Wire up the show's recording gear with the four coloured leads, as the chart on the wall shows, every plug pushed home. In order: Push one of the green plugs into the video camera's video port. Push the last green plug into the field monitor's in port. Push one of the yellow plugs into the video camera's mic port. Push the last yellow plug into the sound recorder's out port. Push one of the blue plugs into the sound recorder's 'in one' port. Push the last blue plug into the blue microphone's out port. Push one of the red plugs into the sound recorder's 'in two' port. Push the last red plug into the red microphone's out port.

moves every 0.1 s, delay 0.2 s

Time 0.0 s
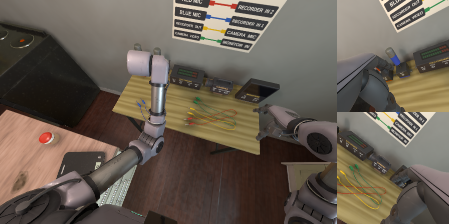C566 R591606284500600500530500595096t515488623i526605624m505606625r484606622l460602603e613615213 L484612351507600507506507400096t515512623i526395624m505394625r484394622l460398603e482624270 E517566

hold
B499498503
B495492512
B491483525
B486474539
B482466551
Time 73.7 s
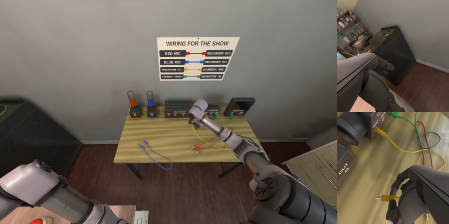C549 R546677375444583508582556489001t515534608i522555609m505545563r488543556l472540551e596631303 L390617268496600509592507461096t515512623i526395624m505394625r484394622l460398603e462629230 E454549

R500513505498507504500t502511495i499490494
R500508502499503502500t502509496i499491495
Rt502506498i500494497
Rt502505499i500495498
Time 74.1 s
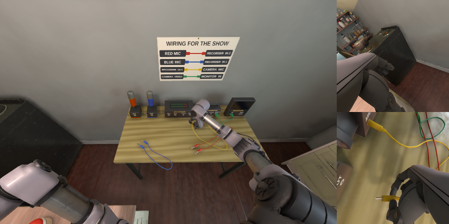C549 R547683378439578512574562474000t515535608i522555609m505545563r488543556l472540551e595630305 L390617268496600509592507461096t515512623i526395624m505394625r484394622l460398603e462629230 E454549

hold
R500500501500501500500
R500501507498503500500
R500502514496505500500
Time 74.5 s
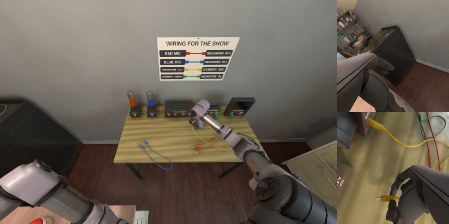C549 R547684378439578512574562474001t515534609i522555610m505545563r488543556l472540551e595630305 L390617268496600509592507461096t515512623i526395624m505394625r484394622l460398603e462629230 E454549

R499503522494508499500
R499505527493510499500
R498505528493510499500t502506497
R498504525494508499500t502507497i500493496
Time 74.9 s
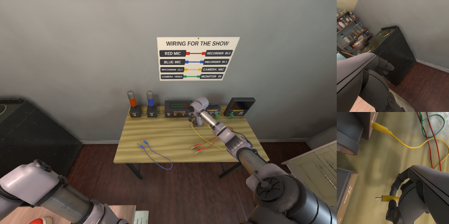C549 R547685386440579512571559462001t515534609i522555610m505545563r488543556l472540551e582630311 L390617268496600509592507461096t515512623i526395624m505394625r484394622l460398603e463629230 E454549

R499502518497505499500t502508496i500492495
R499501513t501510496i499491495
R501500509t502510496i499491495
R499499508
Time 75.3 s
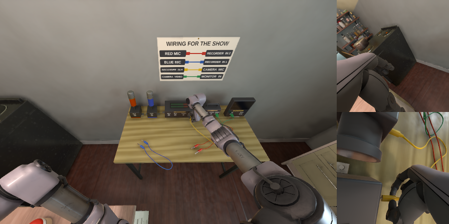C549 R547686394442580512568556453000t515534608i522555610m505545563r488543556l472540551e568624319 L390617268496600509592507461096t515512623i526395624m505394625r484394622l460398603e463629230 E454549

R499499507500500500500
R499498506i499490494
R500498505t503510495i499489493
R500498504t504510495
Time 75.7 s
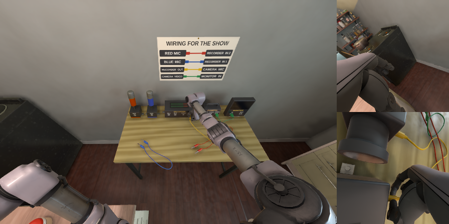C549 R547686397442580512568556453000t514536608i522555610m505545563r488543556l472540551e563620321 L390617268496600509592507461096t515512623i526395624m505394625r484394622l460398603e462629230 E454549

hold
hold
Rt504512494i499487492
Rt506520489i499481487m500500501r500500501l500500501
R500499503t506522486i498479483
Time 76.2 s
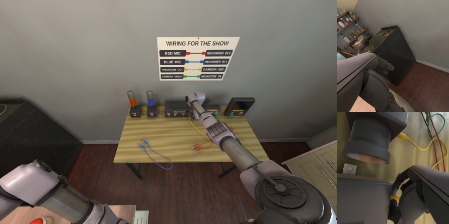C549 R547686397442580512568556453000t514536608i522555609m505545563r488543556l472540551e563620322 L390617268496600509592507461096t515512623i526395624m505394625r484394622l460398603e462629230 E454549

R500499505t506523486i498478483m500501500
R499498507m500500499r500500499
R499497508l500500499
R499497509t508521487
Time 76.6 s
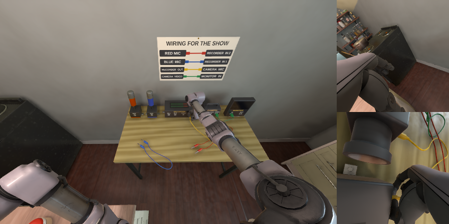C549 R547686398442581512568556453000t512538607i522555609m505545563r488543556l472540551e561618323 L390617268496600509592507461096t515512623i526395624m505394625r484394622l460398603e462629230 E454549

R499496510
R498495511
R498494510e480466514
Re487475509
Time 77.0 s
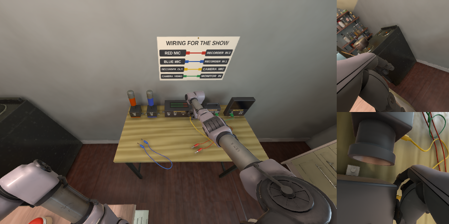C549 R547686400442580511568556452000t509540606i522555609m505545563r488543555l472540551e555610327 L390617268496600509592507461096t515512623i526395624m505394625r484394622l460398603e462629231 E454549

R498495504
Rt512519488
R498495505501499500500
hold
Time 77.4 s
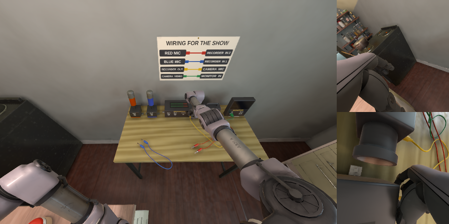C549 R547686400442581511568556452000t510540607i522555609m505545563r488543555l472540551e551604330 L390617268496600509592507461096t515512623i526395624m505394625r484394622l460398603e462629231 E454549

hold
R498495505
hold
Rt512520487i498477482
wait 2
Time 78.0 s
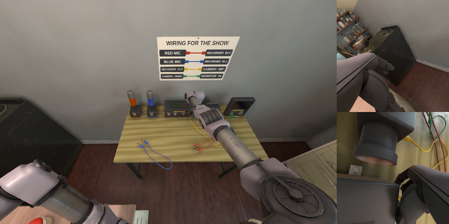C549 R547686400442581511568556453000t511539607i522555610m505545563r488543555l472540551e551604329 L390617268496600509592507461096t515512623i526395624m505394625r484394622l460398603e462629231 E454549

Re508515494
R498496503
R499497500
R499497497
R498498496
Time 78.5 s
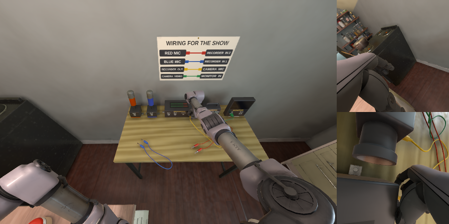C549 R547686400442581512568556453000t512539607i522555610m505545563r488543555l472540551e557613326 L390617268496600509592507461096t515512623i526395624m505394625r484394622l460398603e462629231 E454549

R498498497t511521486i498476481
hold
hold
R499498499t509519488i499479484
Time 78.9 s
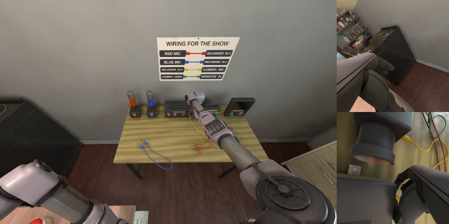C549 R547686399442580512568556454000t514538608i522556610m505545563r488543555l472540551e560617323 L390617268496600509592507461096t515512623i526395624m505394625r484394622l460398603e462629230 E454549

Rt504508496i499490494
R499497499t499500500i500499500
R500497499i500501500
R501496498t500499499
R503493497i500500499
R507486495t500497500i500500499
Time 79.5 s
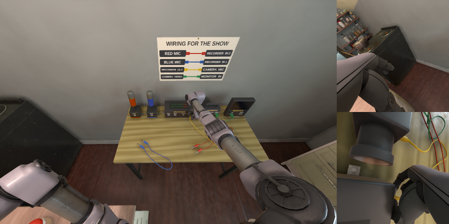C549 R547685399442580512568556454000t513538609i522558612m505545563r488543555l472540551e561618323 L390617268496600509592507461096t515512623i526395624m505394625r484394622l460398603e462629230 E454549

R510480493t500494500i500503497m500499502r500499502l500499502
R510477489500499499500t502491500i501507498m500499506r500499505l500499504
R507477487500498499500t502493500r500499506l500499505
R504482490501497499500i500503500m500500506r500499506l500499505
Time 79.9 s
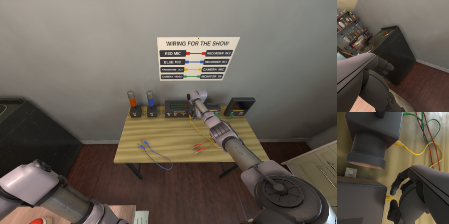C549 R549680397442580512568556454002t513534608i522559610m505545563r488542556l472540551e569621321 L390617268496600509592507461096t515512623i526395624m505394625r484394622l460398603e462629230 E454549

R502489494501496499500m500500506r500499505l500499504
Rr500499504l500499503
Rm500500503
Rl500500501
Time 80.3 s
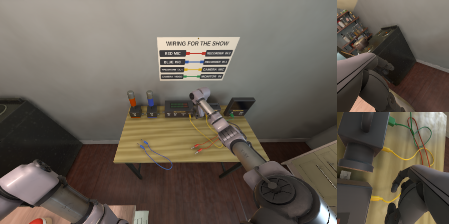C549 R551672393443582511572555458012t515528608i523565609m505544572r489540564l473538558e579623318 L390617268496600509592507461096t515512623i526395624m505394625r484394622l460398603e462629230 E454549

Rl500500501
hold
Rt500498504i500504506m500500504
Rt500488513i501516515m500505523
Rt500472516i502531515m500525543
Rt500466509i503530507m500549542
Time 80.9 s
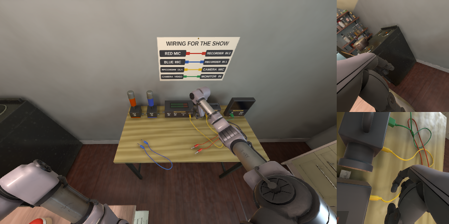C549 R551672393443581510572555458015t515526611i523569614m505543577r489540566l473538560e579623318 L390617268496600509592507461096t515512623i526395624m505394625r484394622l460398603e462629230 E454549

Ri502521500m500550526
Rt500487498m500535506
Rm500519500
Ri500501500
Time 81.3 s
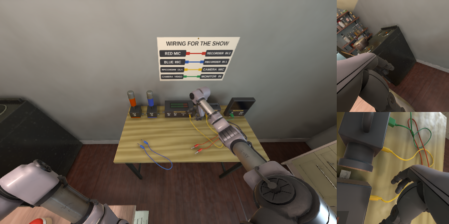C549 R551672393443581510572555458092t515491623i526604625m505594626r489540566l473538560e579623318 L390617268496600509592507461096t515512623i526395624m505394625r484394622l460398603e462629230 E454549

Rm500504500
hold
hold
hold
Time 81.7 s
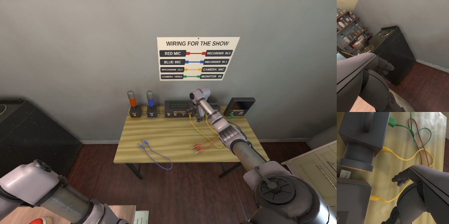C549 R551672393443581510572555458096t515488623i526606624m505606625r489540566l473538560e579623318 L390617268496600509592507461096t515512623i526395624m505394625r484394622l460398603e462629230 E454549

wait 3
Rt500502501m500499500
R498500498500498499500t500510502i500497501m500496500
R495500495501495497500t500513501i499493501m500492500
R489500491503491495500t500514501i499490501m500490500
R485500487504488494500t500511500i499490500m500490500
R484501485504486493500t500510500i499491500m500490500
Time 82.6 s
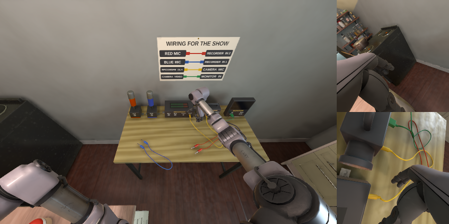C549 R549672391445583508576553464082t515501624i525598626m505598625r489540566l473538560e578625316 L390617268496600509592507461096t515512623i526395624m505394625r484394622l460398603e462629230 E454549

R485501486504486493500t500510500i499490500m500489500
R488501489503489494500t500511500i499490500m500489500
R491500493502492496500t500511500i499490500m500489500
Rt500509500i499490500m500489500
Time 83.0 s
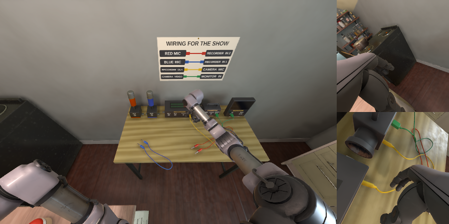C549 R544672385453588504586547482056t515514625i524585626m505585625r489540566l473538560e574631312 L390617268496600509592507461096t515512623i526395624m505394625r484394622l460398603e462629230 E454549

Rt500509500i499489500m500489500
R500500500t500502500i499489500m500490500
Rt500503500i499494500m500495500
Rt500502499i500498499m500499500
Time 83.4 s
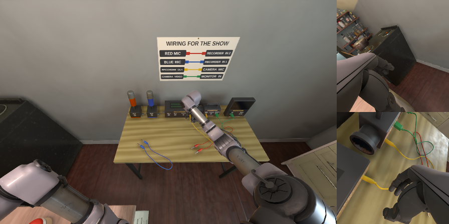C549 R543672384454589503587546485032t515524625i523571626m505571625r489540566l473538560e573632311 L390617268496600509592507461096t515512623i526395624m505394625r484394622l460398603e462629230 E454549

Rt501516496i499493498m500494498r500500499l500500499 B500504508
Rt500501500i500499500m500498500r500500501l500499500 B501513525
Rt501510498i500494499m500494499r500500499l500500499 B503524544
Rt500493502i500502501m500502501r500500501l500500501 B503532557
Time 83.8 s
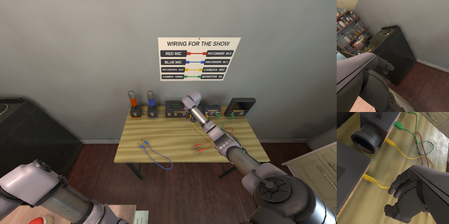C549 R538672384454589502588546486017t515533623i522565625m505566624r489540566l473537559e570631311 L388617265496600509593507463096t515512623i526395624m505394625r484394622l460398603e461629228 E454549

B503535560
B503531555
B503523541
B502512521
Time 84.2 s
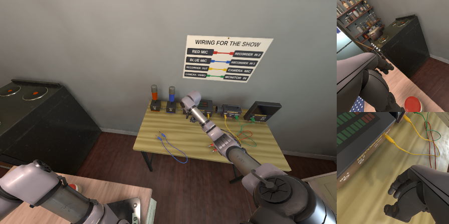C549 R535672382454589502588546486024t515528624i522567625m505567625r489540566l473537560e571630310 L384616265496600509592507462096t515512623i526395624m505394625r484394622l460398603e459628230 E454549

hold
hold
hold
hold
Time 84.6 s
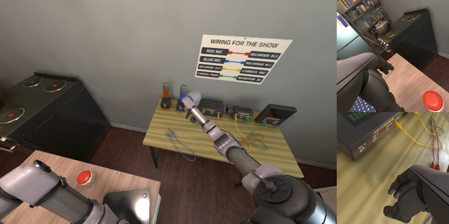C548 R543671385454589503587546484026t515526625i522567626m505567625r489540566l473537560e573630312 L390615270497600509591507460096t515512623i526395624m505394625r484394622l460398603e461628232 E454549

hold
hold
R498500498501498499500
R494501495501495497500
R489502490502491495500
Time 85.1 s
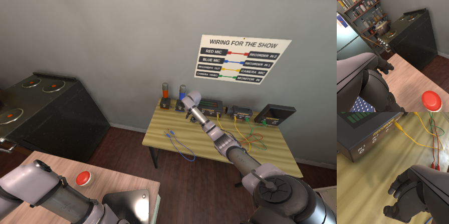C548 R542671385454589503587546484026t515526625i522567626m505567625r489540566l473537560e572630312 L389615269496600509592507460096t515512623i526395624m505394625r484394622l460398603e461628231 E454549

R485503487504487494500
R483504484505485493500
R482504483505484492500
R481503483505484492500
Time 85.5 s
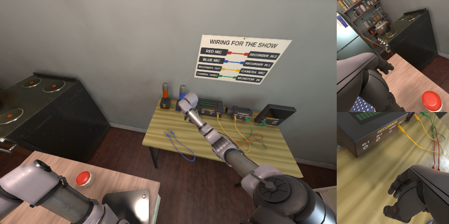C548 R537672381460592500592540499026t515526625i522567626m505567625r489540566l473537560e567635307 L389615269496600509592507460096t515512623i526395624m505394625r484394622l460398603e461628231 E454549

R482503484505484492500
R482504483504484492500
R482504483504484492500
R482504483505484492500
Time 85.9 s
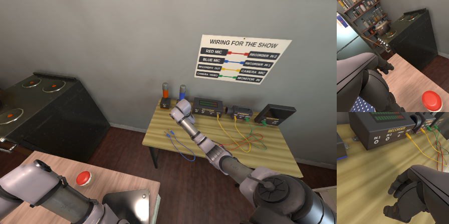C548 R530673374471596499593528524026t515526625i522567626m505567625r489540566l473537560e559642298 L389615270496600509592507460096t515512623i526395624m505394625r484394622l460398603e461628231 E454549

R482504483505484492500
R482504483505485492500
R482503483505485492500
R483503483505485492500
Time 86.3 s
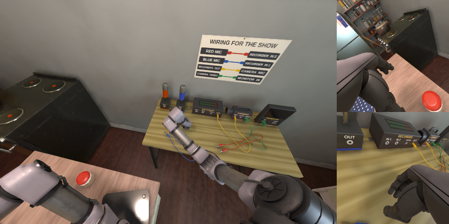C548 R524674367481598500588517544026t515526625i522567626m505567625r489540566l473537560e553646290 L389615269496600509592507460096t515512623i526395624m505394625r484394622l460398603e461628231 E454549

R484503484504485493500
R487503488503489495500
R492502493502493496500
R496501497
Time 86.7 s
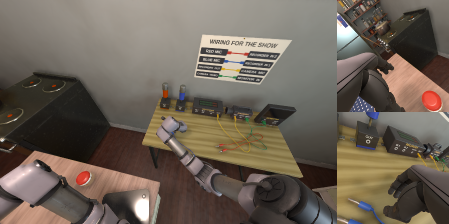C548 R517676360493600504577503564026t515526625i522567626m505567625r489540566l473537560e545651277 L389615269496600509592507460096t515512623i526395624m505394625r484394622l460398603e461628231 E454549

R499500499501499500500
hold
hold
R497504504
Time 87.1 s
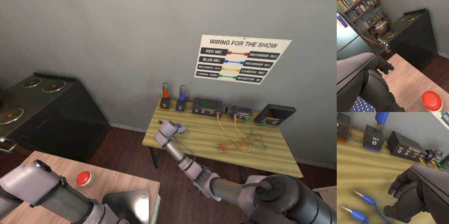C548 R515676359495600505574500567026t515526625i522567626m505567625r489540566l473537560e545651275 L389615270496600509592507460096t515512623i526395624m505394625r484394622l460398603e461628231 E454549

R493508508
R488512513
R486516515500501500500
R488519512
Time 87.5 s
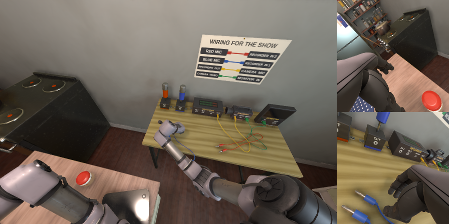C548 R514678361495600505574500567026t515526625i522567626m505567625r489540566l473537560e542650277 L389615269496600509592507460096t515512623i526395624m505394625r484394622l460398603e461628231 E454549

R493519507
R498518502
R499515501
R500511500
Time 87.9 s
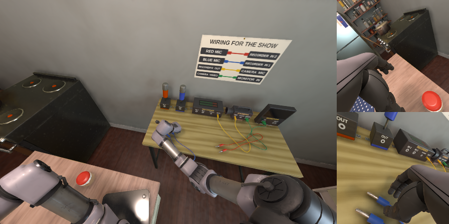C548 R510686365495600505575500567026t515526625i522567626m505567625r489540566l473537560e540649279 L389615269496600509592507460096t515512623i526395624m505394625r484394622l460398603e461628231 E454549

R500506500
R500503500
hold
hold
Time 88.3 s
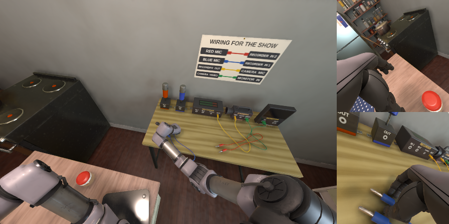C548 R509689365495600505575500567026t515526625i522567626m505567625r489540566l473537560e540649279 L389615270496600509592507460096t515512623i526395624m505394625r484394622l460398603e461628231 E454549

Rt500506500i500496500m500498501
Rt500507500i499494500m500496501
Rt500507500i499494500
Rt500506500i499494500m500495500
Rt500506500i499494500m500495500
Rt500501499i500498499m500495500
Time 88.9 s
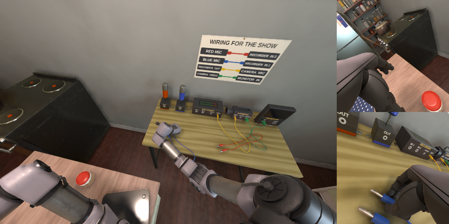C548 R510689366495600506574500567015t515532625i522561626m505564625r489540566l473537560e540649279 L389615270496600509592507460096t515512623i526395624m505394625r484394622l460398603e461628231 E454549

Rt501503499i500496499m500499500
Rt502514496i499492497m500496498r500500498l500500498
Rt503525491i499487496m500492496r500500497l500500497
Rt504531487i499484494m500488495r500500497
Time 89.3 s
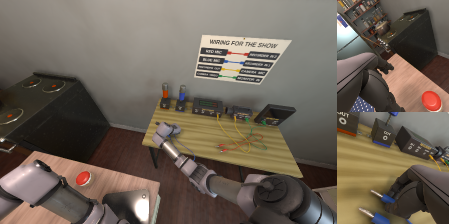C548 R509689366495600506574500567012t514533625i521559626m505560625r489540566l473537560e540649279 L389615270496600509592507460096t515512623i526395624m505394625r484394622l460398603e461628231 E454549

R501501499m500488495r500500497l500500497
R501498499i499483493r500500497
R502491499499502501500m500488494r500500497l500500498
R503480501499504503500t504525489i499485494m500490495r500500497l500500498
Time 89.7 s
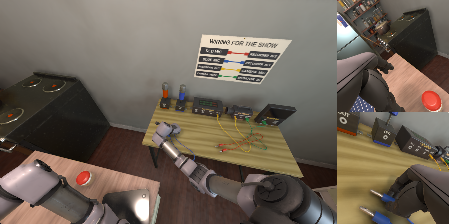C548 R509689365495600505574500567009t514535624i521559626m505560625r489540562l473537556e540649279 L389615270496600509592507460096t515512623i526395624m505394625r484394622l460398603e461628231 E454549

R507471504499507505500t504521492i499488495m500492496r500501497l500501498
R511467506498510508500r500501497l500501498
R519471509497513510500l500501498
R526480513497514511500t504523491i499486495m500490496r500501498l500501498
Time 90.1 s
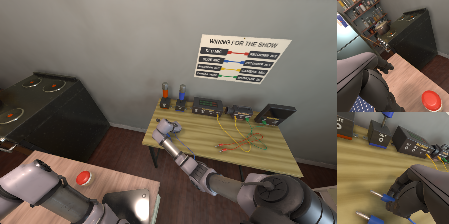C548 R511681366490599505579505561009t514535624i521559626m505560625r488541558l473538554e542648283 L389615269496600509592507460096t515512623i526395624m505394625r484394622l460398603e461628231 E454549

R533489515497515511500t503522492i499487496m500491496
R537494517496515511500t503521493r500501499l500501499
R538498517496514511500r500501500l500501499
R538498518497514511500t504522491i499487495r500501500
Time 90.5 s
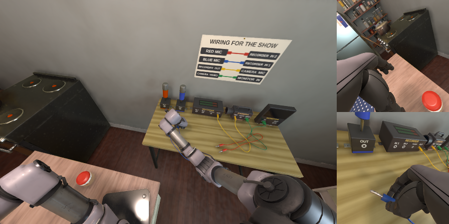C548 R520673370477597504587519546009t514535624i521559626m505560625r488542556l472539551e551646290 L389615269496600509592507460096t515512623i526395624m505394625r484394622l460398603e461628231 E454549

R538498517497515511500t504525489i499485494m500490495
R537498517497514511500t505528488i499484493m500488494
R538498517497515512500t504525490i499485494m500490495
R538498517496515512500t505527489i499484494m500489495
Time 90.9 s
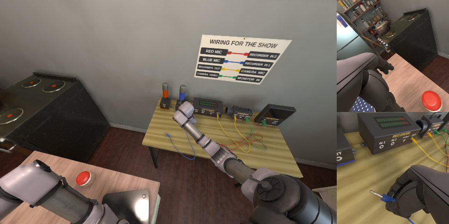C548 R535672378463593506590534526009t514535624i521559626m505560625r488543556l472540551e571640300 L389615269497600509592507460096t515512623i526395624m505394625r484394622l460398603e461628231 E454549

R536499516496514512500t505528487i499483493m500488494
R535501516497514511500
R530507515497514511500
R521514513497514511500t505528488
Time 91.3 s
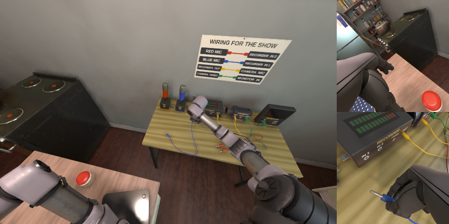C548 R551672386448585512585552503008t514536624i521559626m505560625r488543556l472540551e597625307 L389615270496600509592507460096t515512623i526395624m505394625r484394622l460398603e461628231 E454549

R512516510498511509500
R506515507498508506500
R502511504499504503500
R500505501500502501500t504521492i499487495m500491496
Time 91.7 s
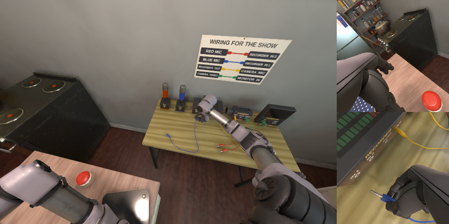C548 R559677391440577519576563486008t514536624i521559626m505560625r488543556l472540551e600621309 L389615269496600509592507460096t515512623i526395624m505394625r484394622l460398603e461628231 E454549

R500501500t504520493m500492497
hold
hold
R494496498
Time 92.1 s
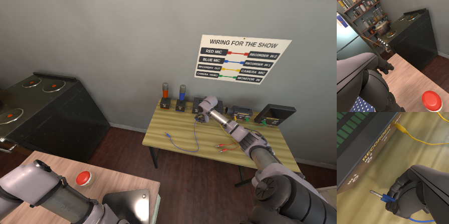C548 R560678392439576521575564483009t514535624i521559626m505560625r488543556l472540551e600621309 L389615270496600509592507460096t515512623i526395624m505394625r484394622l460398603e461628231 E454549

R488492495499499500500
R479486490498499501500
R475482487498499501500
R477484488498499500500
